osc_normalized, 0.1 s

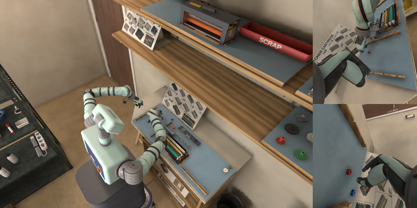R 595 153 73, 50 -29 -82, 50 86 0, 11, tips 13 24 104, 13 58 105, 5 37 61. L 466 301 150, 1 -1 -100, -71 71 -1, 0, tips 18 -37 68, 15 -39 104, 5 -36 63. Base. Camera -89 -680 1418, 40 54 -74, 78 -63 -3

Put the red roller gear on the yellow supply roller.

[0.000, 0.000, -0.033, 0.000, 0.000, 0.000, 0.69, 0.000, -0.027, 0.005, -0.001, 0.022, 0.007, 0.000, 0.002, 0.015, 0.000, 0.000, 0.000, 0.000, 0.000, 0.000, 1.00, 0.000, 0.000, 0.000, 0.000, 0.000, 0.000, 0.000, 0.000, 0.000, 0.000, 0.000, 0.000]
